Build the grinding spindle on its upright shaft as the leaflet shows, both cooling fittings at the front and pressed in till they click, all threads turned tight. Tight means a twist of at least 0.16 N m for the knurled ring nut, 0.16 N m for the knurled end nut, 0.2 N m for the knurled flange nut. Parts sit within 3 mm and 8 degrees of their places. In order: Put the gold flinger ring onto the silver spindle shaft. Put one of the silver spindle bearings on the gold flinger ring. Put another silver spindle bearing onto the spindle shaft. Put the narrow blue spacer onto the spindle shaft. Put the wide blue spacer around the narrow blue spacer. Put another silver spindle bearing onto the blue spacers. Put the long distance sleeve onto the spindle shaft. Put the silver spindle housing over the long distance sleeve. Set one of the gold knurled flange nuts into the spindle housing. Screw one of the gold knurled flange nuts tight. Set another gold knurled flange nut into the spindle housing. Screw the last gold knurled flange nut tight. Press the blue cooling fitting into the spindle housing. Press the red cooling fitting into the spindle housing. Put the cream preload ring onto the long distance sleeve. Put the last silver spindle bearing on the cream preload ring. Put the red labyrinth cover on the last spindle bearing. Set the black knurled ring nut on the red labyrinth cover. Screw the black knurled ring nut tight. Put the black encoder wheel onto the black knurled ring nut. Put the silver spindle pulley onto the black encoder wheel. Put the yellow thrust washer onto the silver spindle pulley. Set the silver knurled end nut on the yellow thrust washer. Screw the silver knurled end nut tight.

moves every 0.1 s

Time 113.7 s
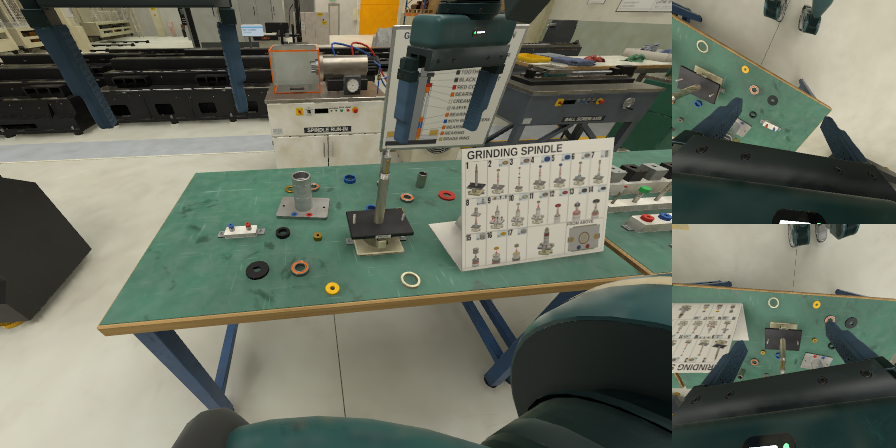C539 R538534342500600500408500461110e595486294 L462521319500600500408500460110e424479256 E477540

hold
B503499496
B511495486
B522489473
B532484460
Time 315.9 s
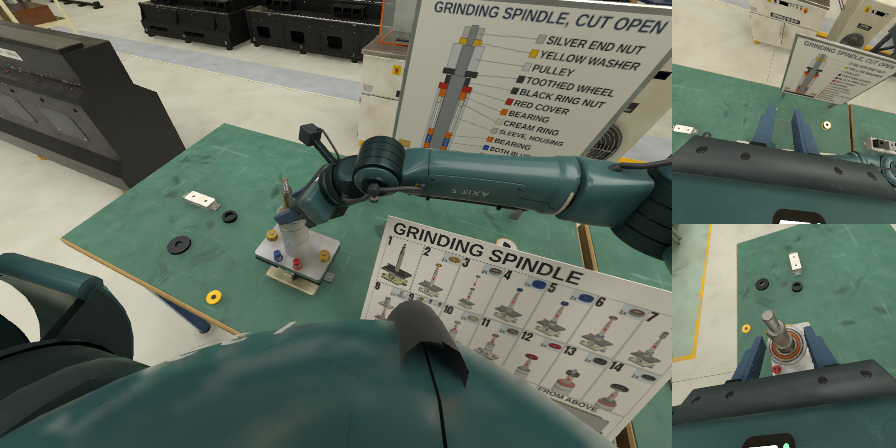C549 R478589335432567530540499592054e586545294 L507498345531567567591500458024e422494312 E515550

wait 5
R500501500
hold
hold
hold
R512488494 L510514505500506500540
R525477488 L520528510499513501540
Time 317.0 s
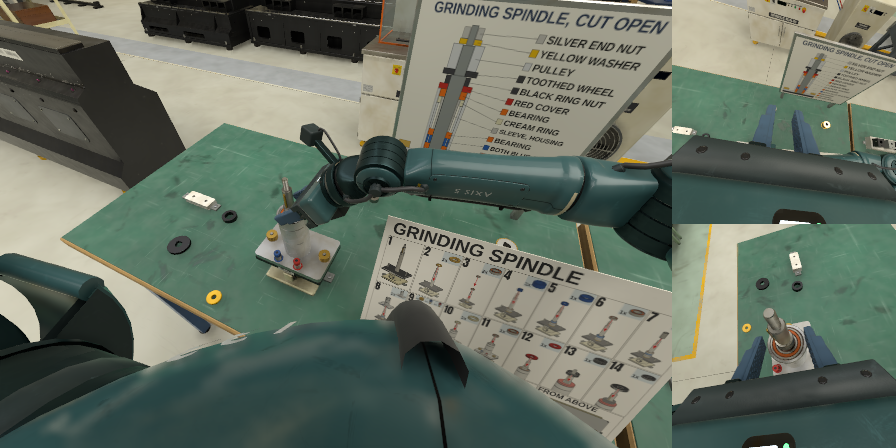C549 R480587334432567530540499592054e589545293 L509500346534567566589500455028e422495313 E515550

R533472484 L525535514499516501540
R536471480500499500500e538481480 L527537515499517501538
R538471478500498500500e539481476 L527539514499518501500
R540472478500498500500e538484472 L528539513499518501500e501515508
R541475478499498500500 L529540511498518501500e509522512
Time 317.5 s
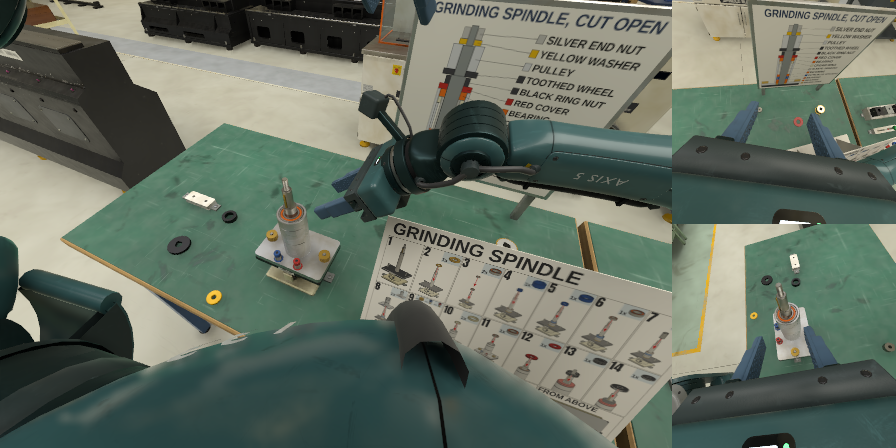C549 R500572324432567530539499592054e609535281 L523521353551570550570500428073e424507320 E515550

R542477477499498500500 L530540509498518502500
R542479477500498500500 L531541507498517502500
R543481476500498500500 L532541505498516503500
R544483475499498500500 L532541502498515504500
R545486475499498500500 L532541501498515504500
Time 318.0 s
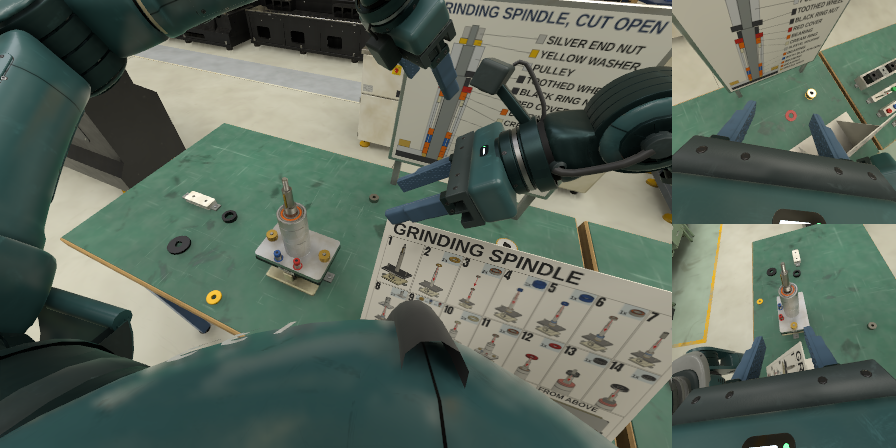C549 R521562313431567528537499593054e627533259 L539542356560574531546500411075e436520328 E515550

R544490476500497500500 L532541499498514505500
R541493477 L532541498498514505500
R533496481 L532540497499514505500
R522498487499499499500 L532540496499513506500
R511500494 L531540495499512506500
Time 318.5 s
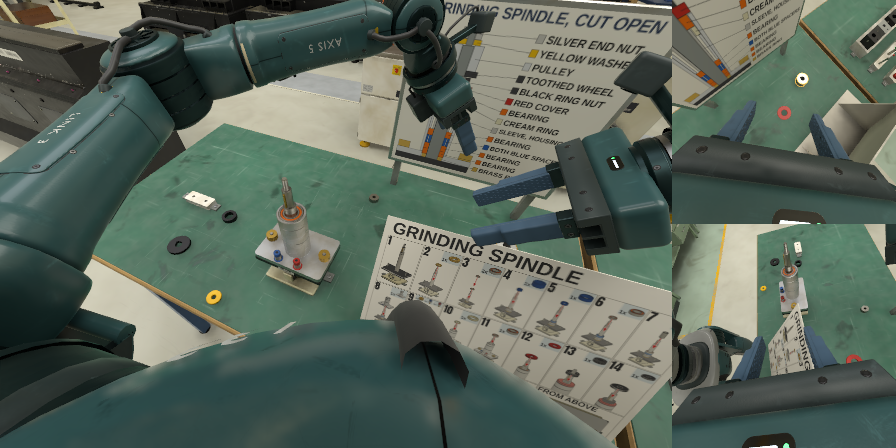C549 R543557301430567526534499594054e635535236 L558567355557581510518500402075e455531330 E515550

R503500499500499500500 L531541495499512506500
R500500500 L529542495500512506500
L527542494501512505500
L525544494501512504500
L521546495500511503500
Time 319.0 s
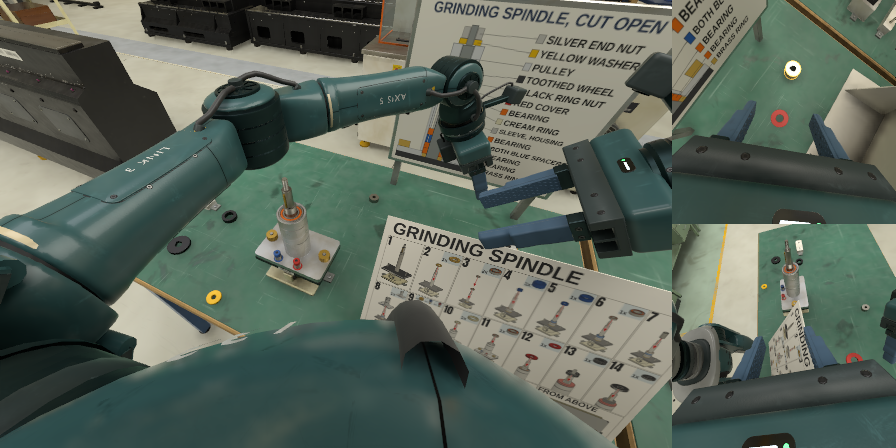C549 R543557301430567525534499594054e635535235 L573588352550587498496500400075e478542324 E515550

L515548496500510501500
L508549496501509499500
L497548496500507496500
L488547497499506494500
L484546499499504493500
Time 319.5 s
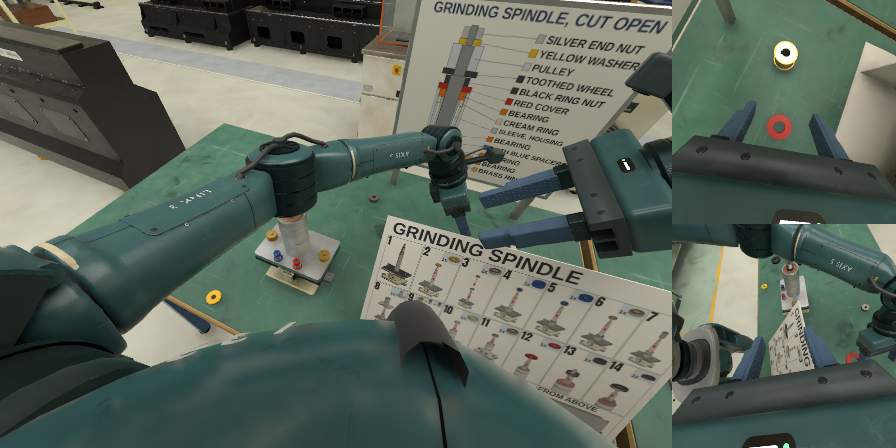C549 R543557301430567525534499594054e635535235 L576617349551585488478500403075e484557318 E515550

L486543498499503494500
L491533498499502496500
L495522499
L498512500500500499500
L499506500
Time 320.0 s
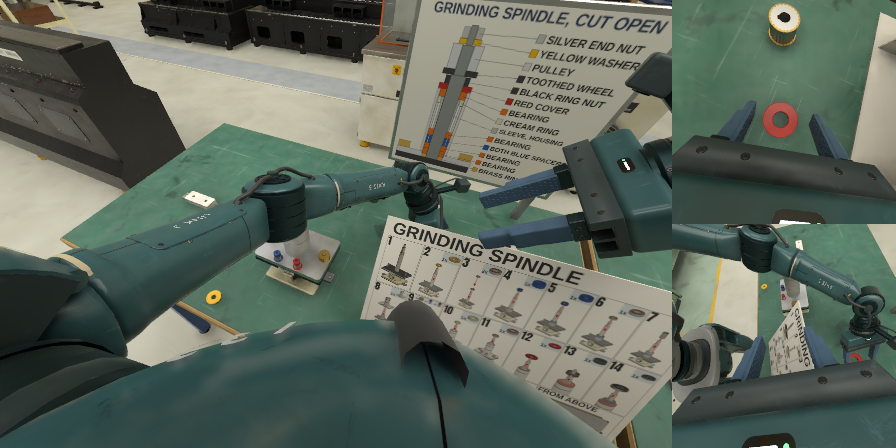C549 R543557301430567525534499594054e635535235 L571633348556581485475500403075e480567316 E515550

L500502500
hold
hold
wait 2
L500507500
L500515500
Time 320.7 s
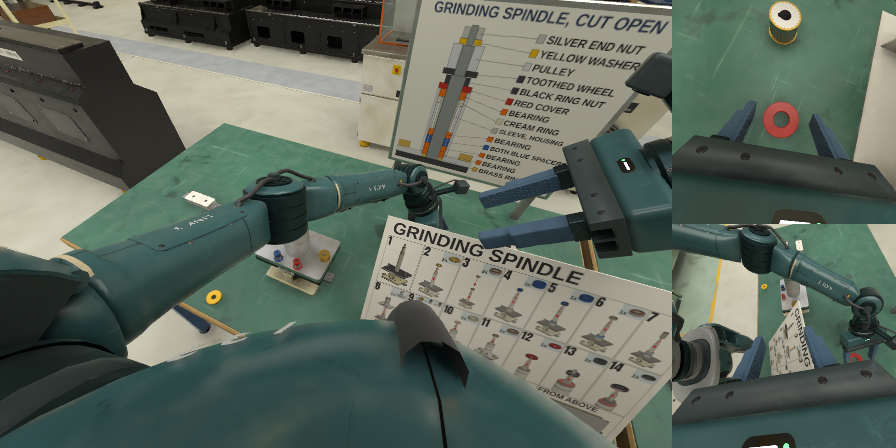C549 R543557301430567525534499594054e635535235 L571634348557581485475500403075e481568315 E515550

L501516500499500500500
L501512500
L500507500
hold
L500500500
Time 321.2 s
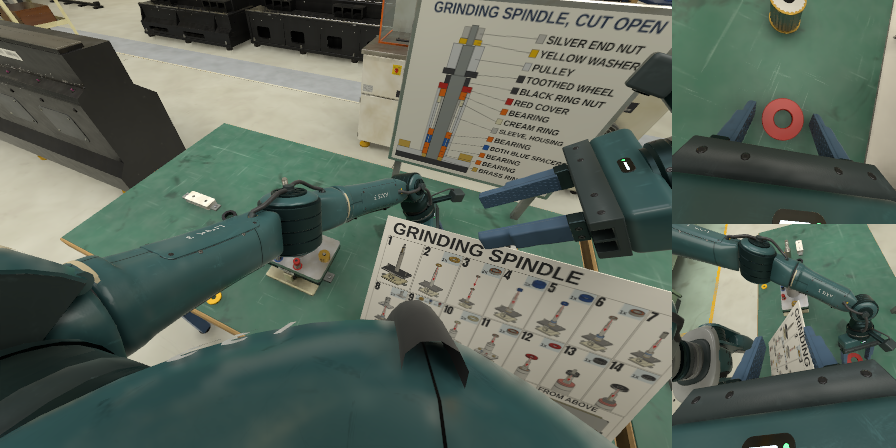C549 R543557301430567525534499594054e635535235 L571640348557581485475499403075e486570312 E515550

L500500500500500500477
L500500500
hold
hold
L500500500500500500492
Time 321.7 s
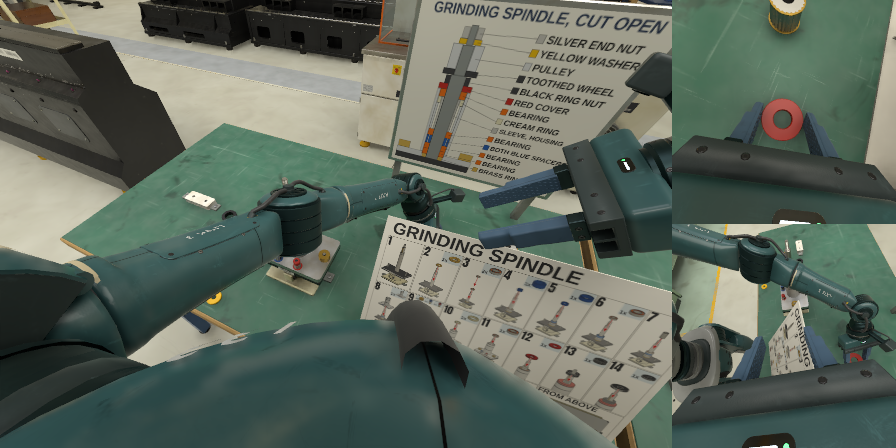C549 R543557301430567525534499594054e635535235 L572640348557581484475499403056e486570312 E515550

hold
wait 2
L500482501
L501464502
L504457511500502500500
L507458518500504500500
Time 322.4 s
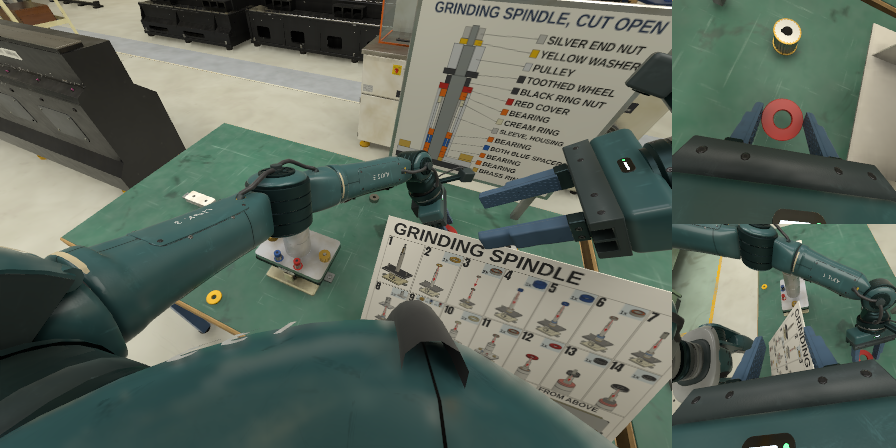C549 R543557301430567525534499594054e635535235 L573625352556581484473499404056e483564316 E515550

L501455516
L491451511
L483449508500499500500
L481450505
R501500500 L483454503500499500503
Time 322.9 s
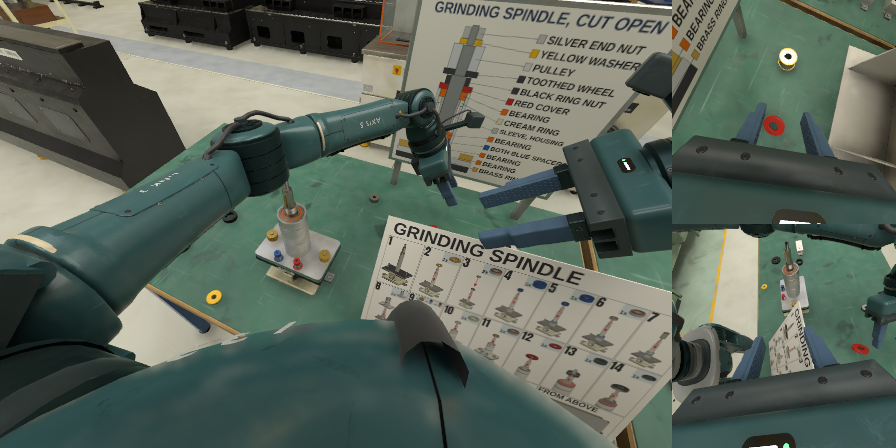C549 R543557301430567525534499594054e635535235 L567598357556581484473500404049e474552324 E515550

L490472502
hold
hold
L500500500500500500500
L499502500500499501523
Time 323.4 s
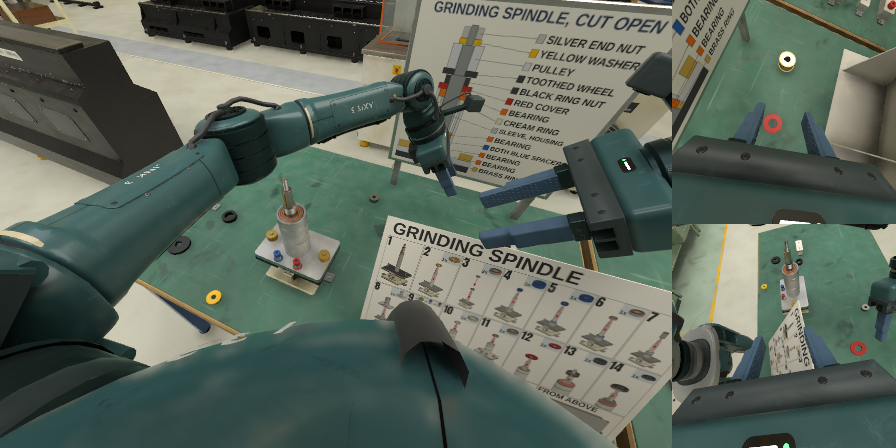C549 R544557301430567525534499594054e635535235 L565594357556581485474500404057e470549326 E515550

L497509502501494505500
L497519504502489509500
L500529508502486512500
L503538509501486511500
L501546506501488508500
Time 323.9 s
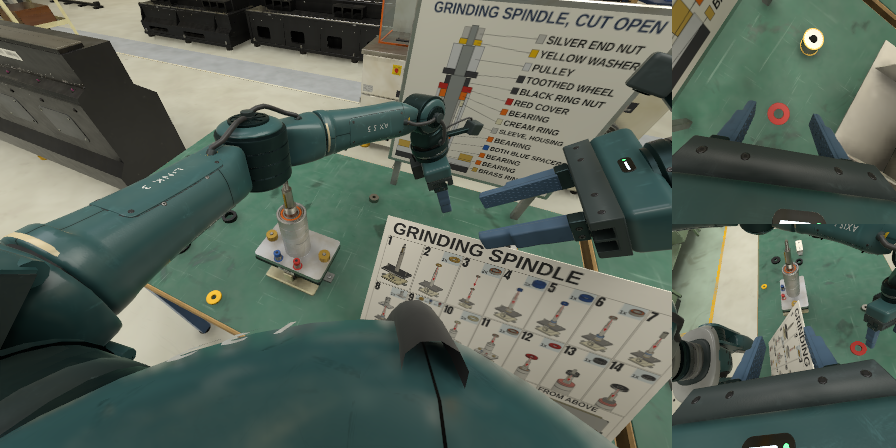C549 R543557301430567525534499594054e635535235 L564609360543590497495499400075e476549324 E515550

L498550502501489505500
L497550499500490502500
L497545498500492500500
L499533498
L500521499500498500500
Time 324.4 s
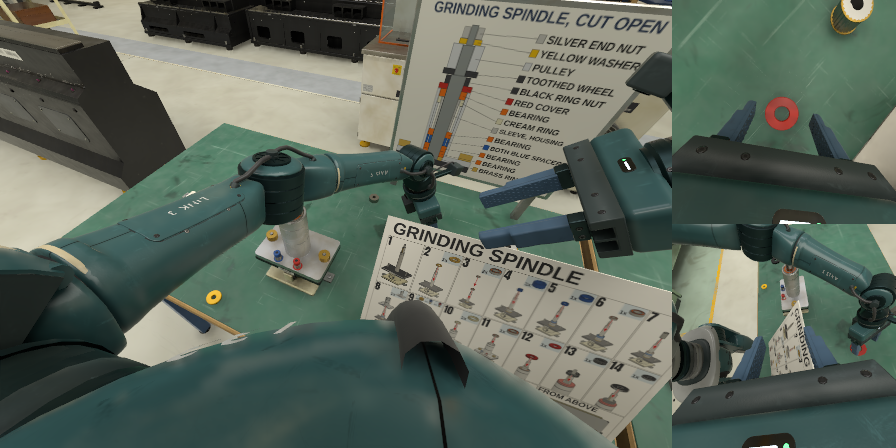C549 R543557301430567525534499594054e635535235 L563631360540591503509499400075e480560319 E515550

L499512499
L499506500
hold
hold
hold
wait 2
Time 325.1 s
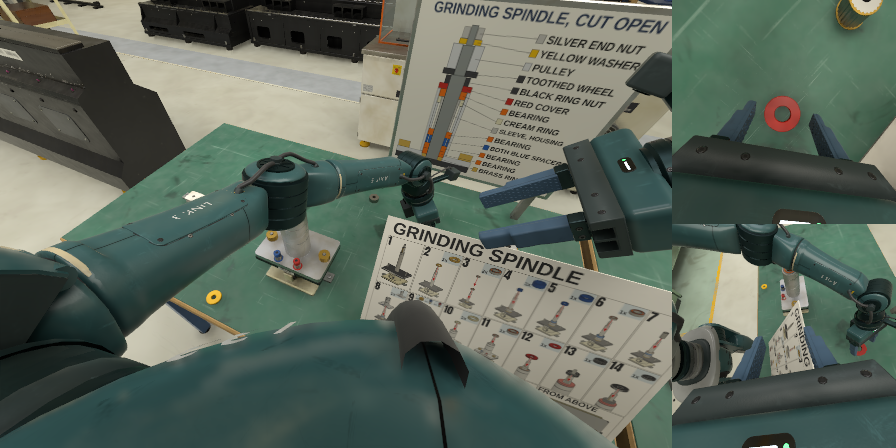C549 R543557301430567525534499594054e635535235 L563634360540591503509499400075e481562318 E515550

L501507500501500501500
L502514499
L502516499
L502512500
L501507500
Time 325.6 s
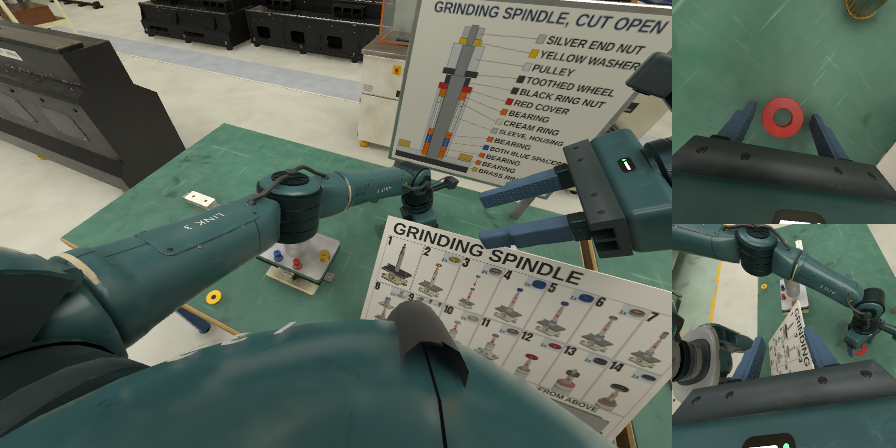C549 R544557301430567525534499594054e635535235 L564640359540592504509500400075e486565314 E515550

hold
hold
L500500500500500500477
hold
hold
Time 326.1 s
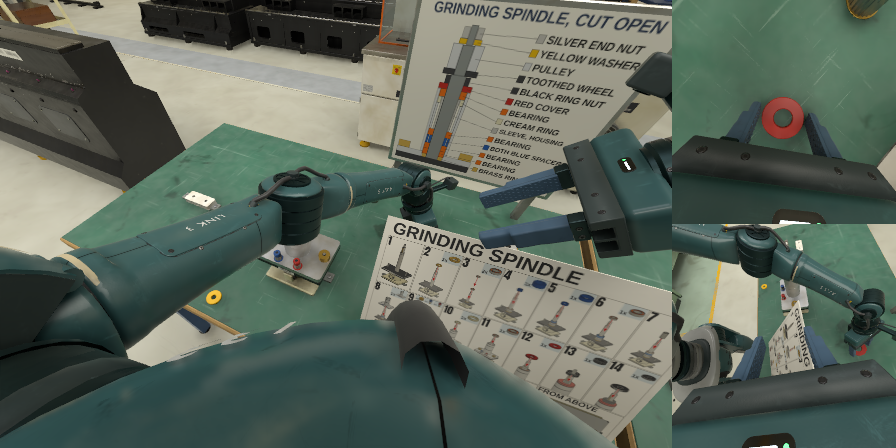C549 R543557301430567525534499594054e635535235 L564640360540592504509500400058e486565314 E515550

hold
L500500500500500500492
hold
hold
L500500500500500500504
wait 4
L500481500
L500461500
L499450501500502500500
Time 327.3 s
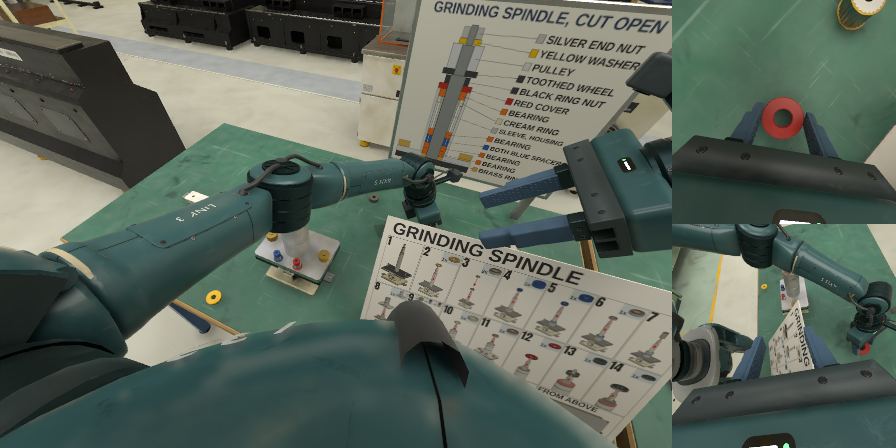C549 R543557301430567525534499594054e635535235 L564632360540592504509501400056e482561318 E515550

L499448499500504500500
L491448499500505500500
L482450498499506500500
L476451497499507500500
L474451496499507500500
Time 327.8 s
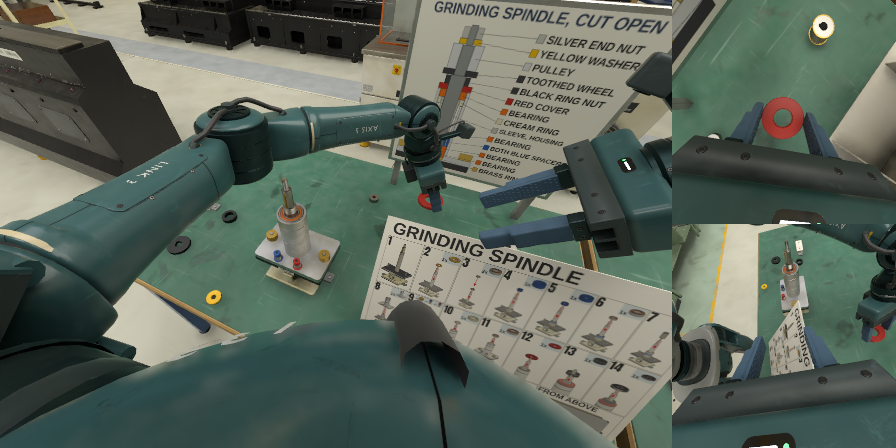C549 R544557301430567525534499594054e635535235 L557604359540592500500501400056e468547327 E515550

L472452496499507500500
L471454496500507500500
L469456495500506500500
L466458493499504500500
L462462491499503500500
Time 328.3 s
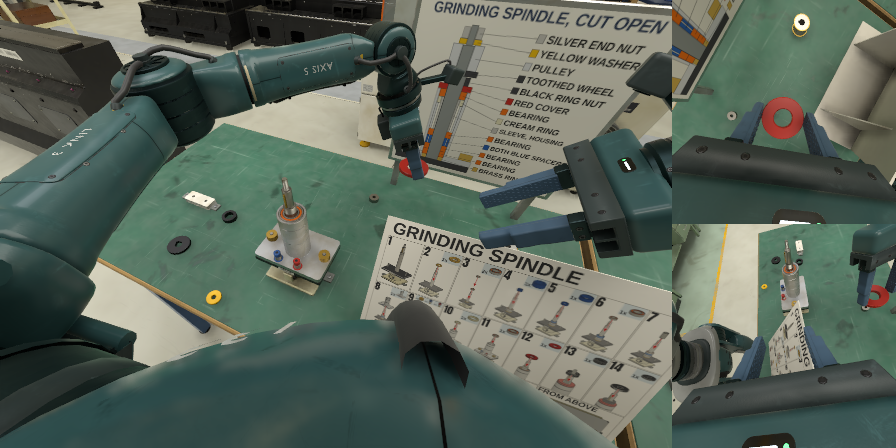C549 R544557301430567525534500594054e635535235 L541579356540592496489501401056e449535330 E515550

L458468490
L454474488499500500500
L451479485499498500500
L450485483499496500500
L450492483499494501500
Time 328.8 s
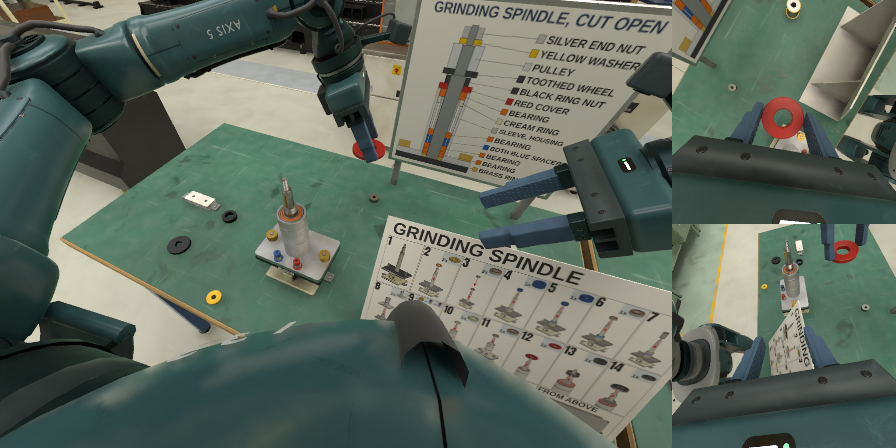C549 R544557301430567525534499594054e635535235 L515566349540591497491500400056e424531326 E515550

L449497482499493501500e449499478
L449500481500493500500e449499473
L450502481500493500500
L453503482499492500500
L467504487499494500500
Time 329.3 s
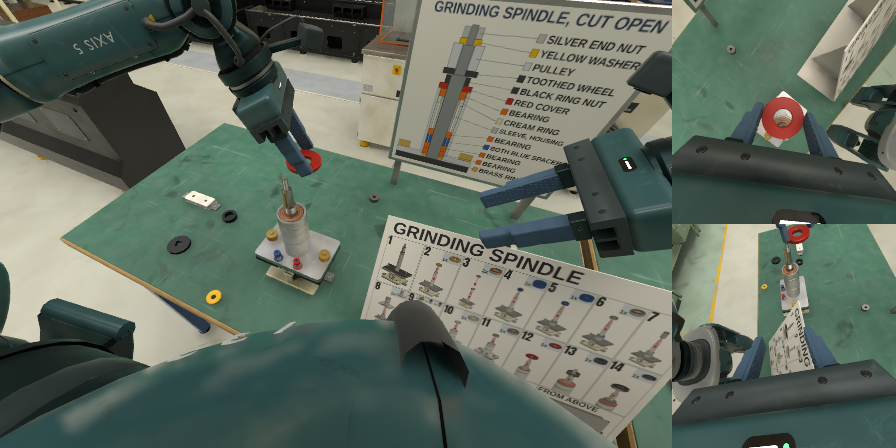C549 R544557301430567525534499594054e635535235 L488565339540591503505501400056e397531312 E515550

L481505491499496501500
L491505495
L495503498499499500500
hold
hold
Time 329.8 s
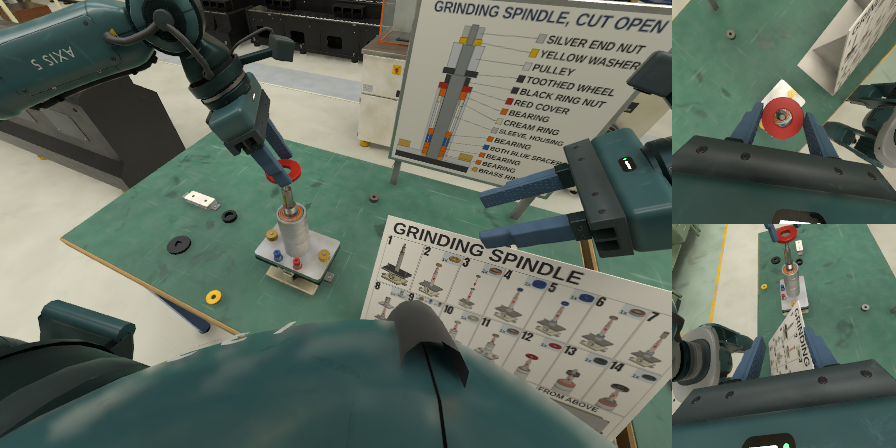C549 R544557301430567525534499594054e635535235 L482567336540592503509499400056e392532307 E515550

hold
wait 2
L499511499500500500490
L499522499
L499523500
L500518500
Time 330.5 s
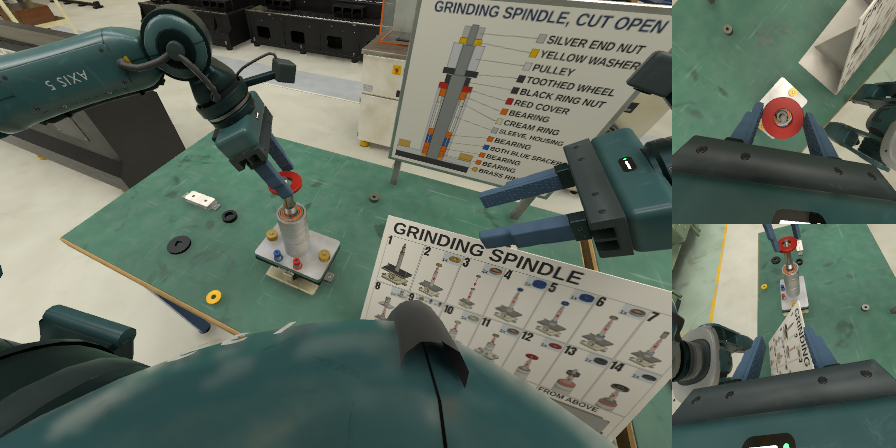C549 R543557301430567525534499594054e635535235 L482574336540592503509499400056e391535306 E515550

L500515500
L500515500
L500517500
L500518500
L499516500
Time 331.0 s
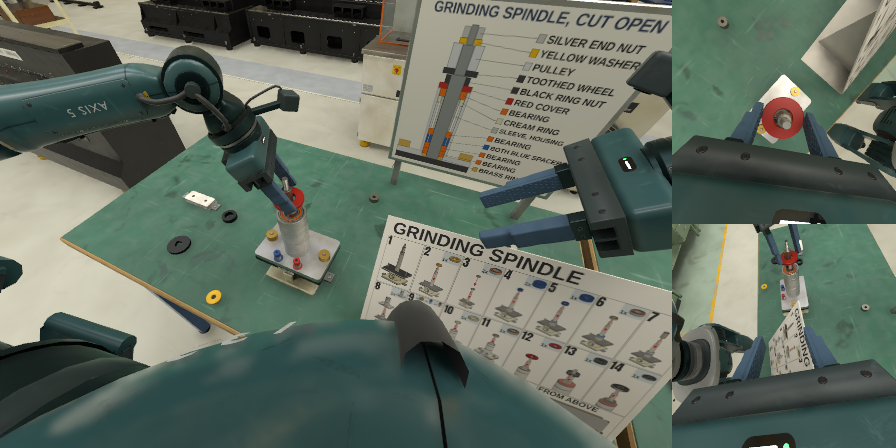C549 R543557301430567525534499594054e635535235 L482583336540592503509499400056e391538306 E515550

L499513500
L500514500
L500515500
L500510500
hold
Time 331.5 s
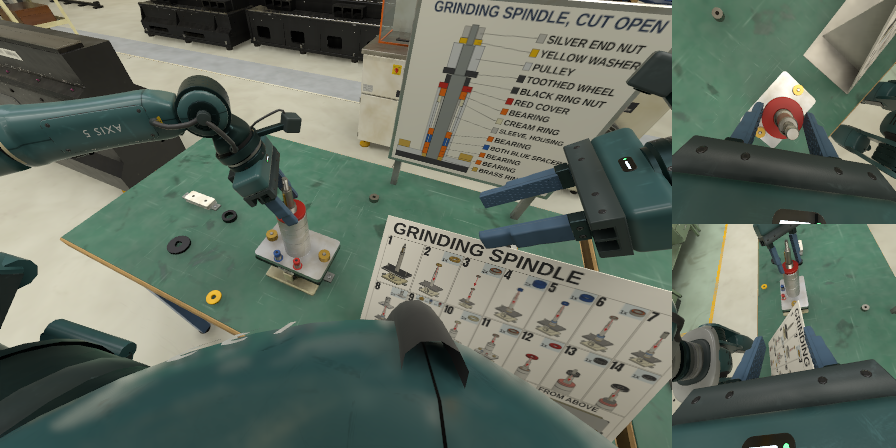C549 R544557301430567525534499594054e635535235 L482590335540592503509499400056e391540305 E515550

hold
L500501500500500500510
L500501500500500500509
hold
hold
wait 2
